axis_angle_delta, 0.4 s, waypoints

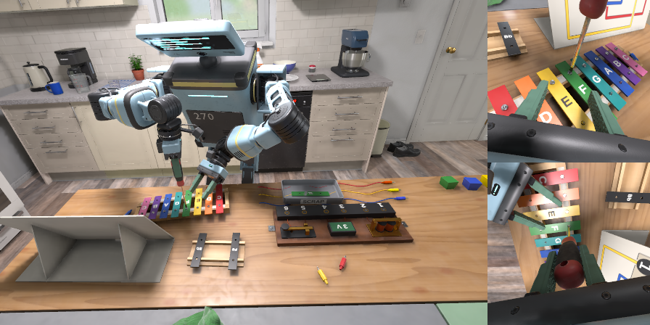R 489 6 208, 1 -1 -100, 90 43 0, 32. L 432 32 71, 76 -36 -54, -43 -90 0, 60. Base. Camera 1067 397 637, -81 -23 -53, -25 97 -5

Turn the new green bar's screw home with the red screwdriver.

right position: -0.1 -0.1 -0.1; rotation: -0.01 -0.01 1.00 51.2; gripper: 0.0
left position: 0.0 0.0 0.0
